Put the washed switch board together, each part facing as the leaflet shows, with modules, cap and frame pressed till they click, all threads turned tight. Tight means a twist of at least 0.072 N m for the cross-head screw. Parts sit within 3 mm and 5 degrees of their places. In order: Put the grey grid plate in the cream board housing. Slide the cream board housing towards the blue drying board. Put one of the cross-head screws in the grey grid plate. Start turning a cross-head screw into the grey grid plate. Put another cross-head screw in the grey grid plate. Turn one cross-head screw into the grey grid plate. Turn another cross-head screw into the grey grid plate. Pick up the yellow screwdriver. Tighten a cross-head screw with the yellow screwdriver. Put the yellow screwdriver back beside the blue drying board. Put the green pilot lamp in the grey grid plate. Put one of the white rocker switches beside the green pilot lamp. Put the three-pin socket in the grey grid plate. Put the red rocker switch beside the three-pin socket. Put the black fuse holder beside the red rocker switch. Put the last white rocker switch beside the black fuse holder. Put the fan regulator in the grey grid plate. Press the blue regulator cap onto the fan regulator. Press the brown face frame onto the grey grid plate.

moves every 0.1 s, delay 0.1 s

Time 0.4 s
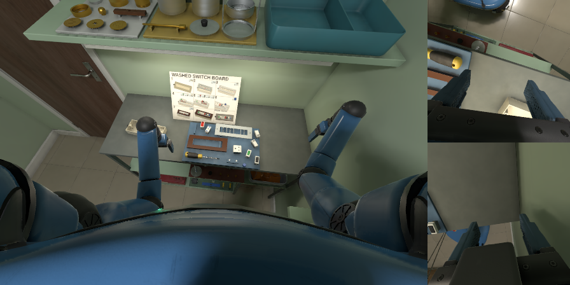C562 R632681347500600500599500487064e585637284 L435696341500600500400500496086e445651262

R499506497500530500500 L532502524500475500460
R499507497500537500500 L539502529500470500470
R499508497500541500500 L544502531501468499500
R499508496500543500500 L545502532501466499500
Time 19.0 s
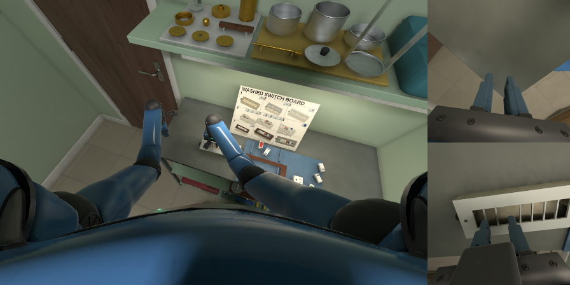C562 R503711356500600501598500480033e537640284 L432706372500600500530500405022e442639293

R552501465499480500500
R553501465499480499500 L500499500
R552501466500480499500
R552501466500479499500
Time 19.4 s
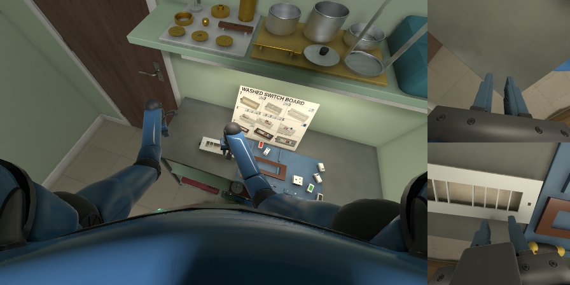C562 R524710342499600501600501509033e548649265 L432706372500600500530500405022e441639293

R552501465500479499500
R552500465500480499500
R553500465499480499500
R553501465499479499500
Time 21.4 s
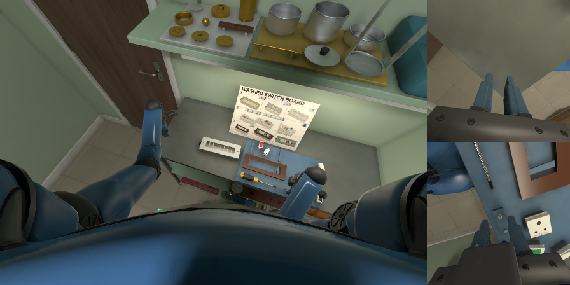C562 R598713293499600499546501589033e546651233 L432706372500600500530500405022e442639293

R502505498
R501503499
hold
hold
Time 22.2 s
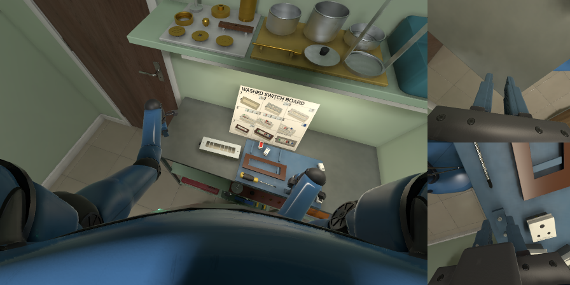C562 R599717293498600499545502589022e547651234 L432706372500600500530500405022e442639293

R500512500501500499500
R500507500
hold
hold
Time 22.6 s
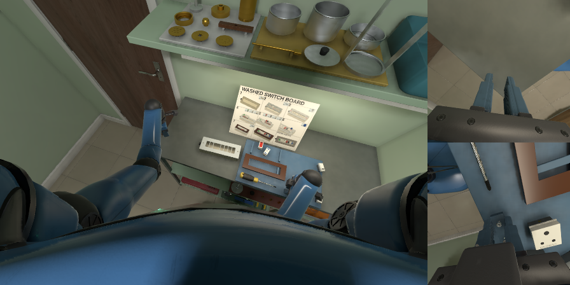C562 R599722293500600499544501590022e547651234 L432706372500600500530500405022e442639293

R500500500
hold
R500500500500500500478
hold
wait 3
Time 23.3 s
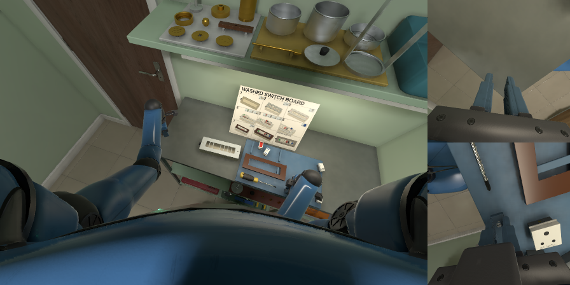C562 R599722293500600499544501590009e547651234 L432706372500600500530500405022e442639293

hold
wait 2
R500493500
R499484500
R494473502500497500500
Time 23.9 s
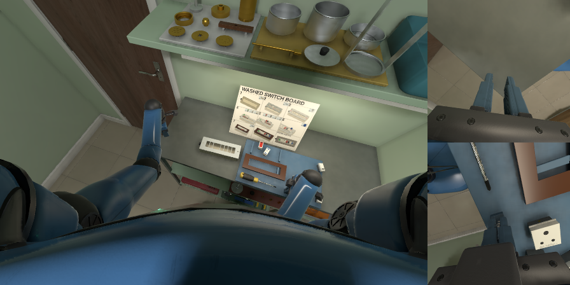C562 R599721293500600499544501590007e547651234 L432706372500600500530500405022e442639293

R487466507500493500500
R471474518500484500500
R455488528500475500500
R447497532500471501500
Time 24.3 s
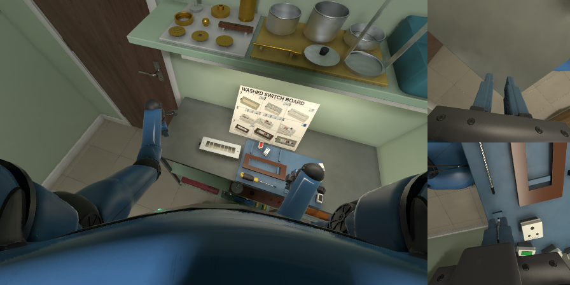C562 R593709297501600499533500595007e547651232 L432706372500600500530500405022e442639293

R446499533500470501500
R446500533500470501500
R446501533501471502500
R446501533501471502500
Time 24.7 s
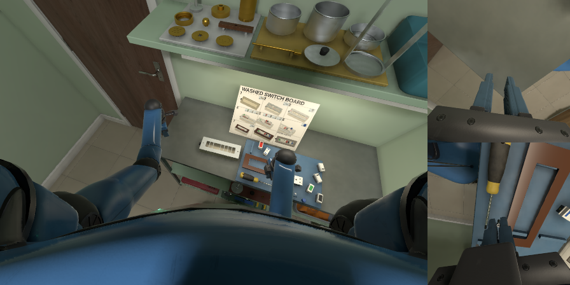C562 R569708312501600499488501599007e554652234 L432706372500600500530500405022e442639293

R446500534500470501500
R445499534500470501500
R445500533500470501500
R446500533500470501500
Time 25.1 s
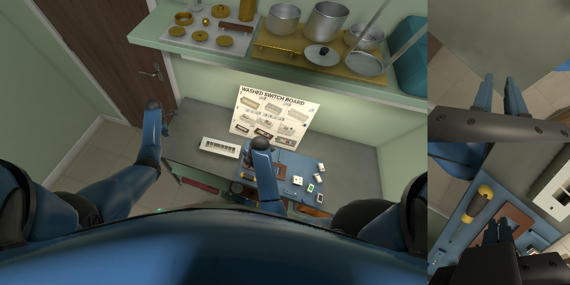C562 R546708326501600500446501584007e555652247 L432706372500600500530500405022e442639293

R446500533500470501500
R446499533501471501500
R445499533501471501500
R445500533500470501500
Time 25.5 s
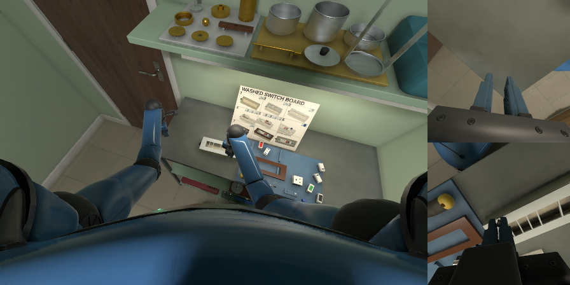C562 R522708341501600500415501552007e548649265 L432706372500600500530500405022e442639293

R446499533500470501500
R449499532501472501500
R453500529501474500500
R462503523501479500500
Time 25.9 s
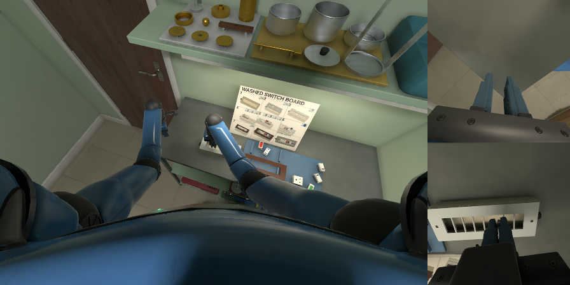C562 R499708355500600500401500510007e535640284 L432706372500600500530500405022e442639293

R471506517500484501500
R484509510500491501500
R494508504
R499505501501499500500
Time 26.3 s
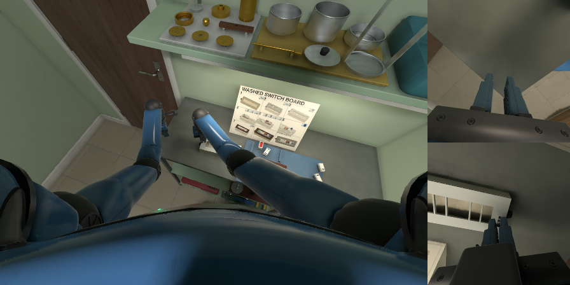C562 R486711363500600500401500486007e524628297 L432706372500600500530500405022e442639293

hold
hold
R500500499
hold
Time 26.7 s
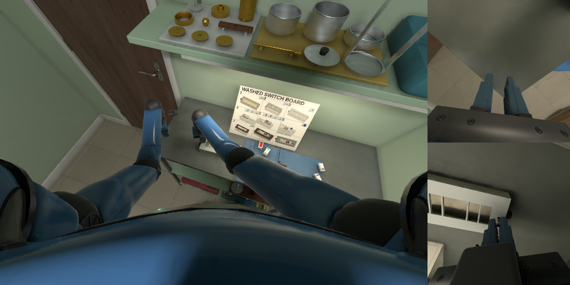C562 R485712363500600500401500485007e523627298 L432706372500600500530500405022e442639293

R500503499
R500505499
R500504499
R500503500500500501500
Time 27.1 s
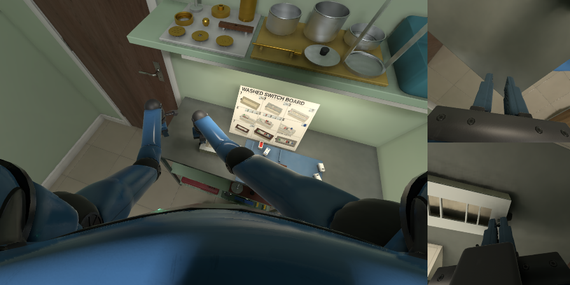C562 R486714363500600500401500485007e523627298 L432706372500600500530500405022e442639293

R500502500
hold
hold
hold
R500502500
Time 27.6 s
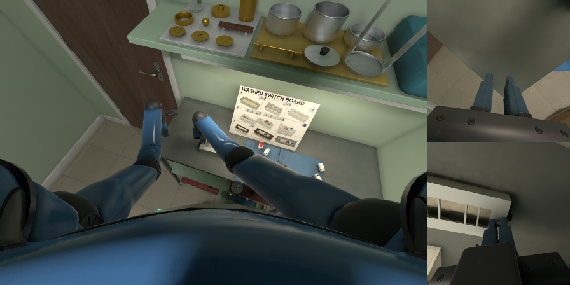C562 R485715363499600500401499485007e523627298 L432706372500600500530500405022e442639293

R500504500
R500503500
R500503500
hold
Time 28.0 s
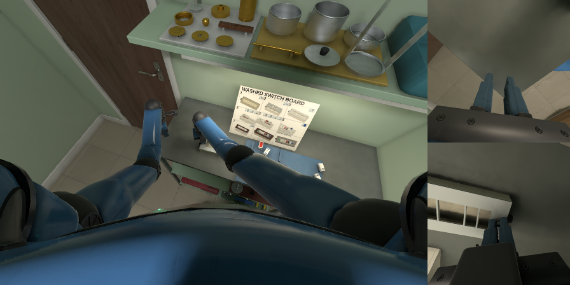C562 R485716363500600500401500485007e523626299 L432706372500600500530500405022e442639293

R500501500
hold
hold
R500501500500500500515
hold
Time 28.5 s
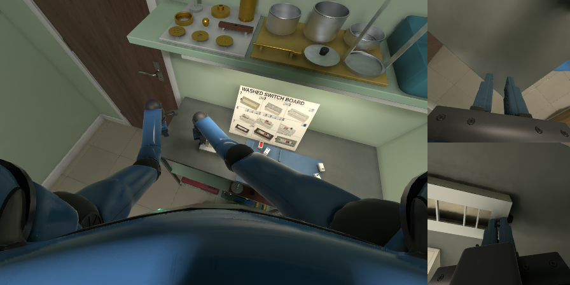C562 R485716363499600500401500485007e523625300 L432706372500600500530500405022e442639293

hold
hold
hold
hold
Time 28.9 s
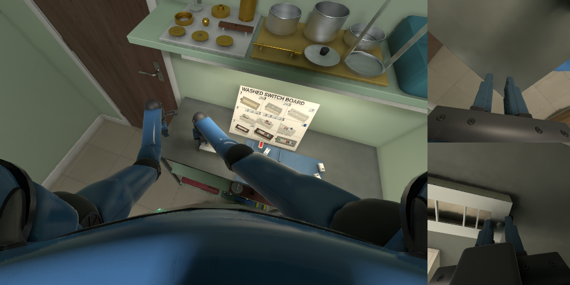C562 R485717363500600500401500485022e523625300 L432706372500600500530500405022e442639293

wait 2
R500494500 L500500500500500500496
R502488499500501500500 L500500500
R512487492500506500500
R524488485500511500500
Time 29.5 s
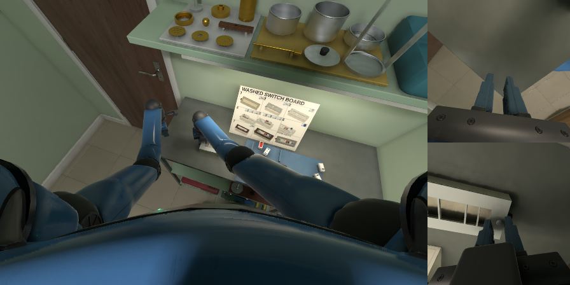C562 R486714363499600500401500486022e524627298 L432706372500600500530500405018e442639293

R536493478499517500500
R546497472499522500500
R551500469500525499500
R551501469500526499500
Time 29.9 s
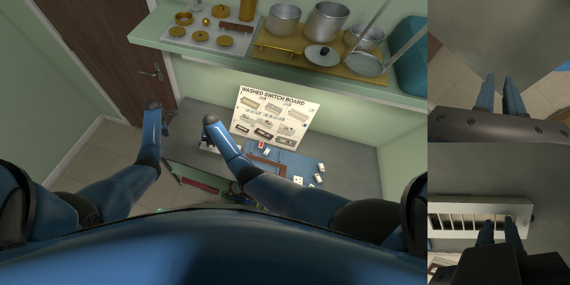C562 R500710354499600500401499511022e536641283 L432706372500600500530500405018e442639293

R551501469499526500500
R551501469499526500500
R551501469500526499500 L504500499500498500500
R552501469500526499500 L511500498501496500500
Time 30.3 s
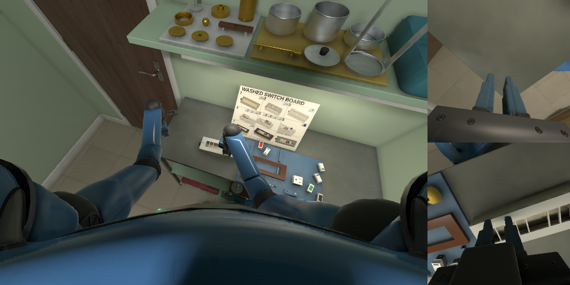C562 R523710340499600500412499548022e549650264 L432706372500600500530500405018e442639293

R552500469499525500500 L522501496501494500500
R552500469499525500500 L533501494500491500500
R552501469500526499500 L544501493500487500500
R552501469500526499500 L552502491500484500500
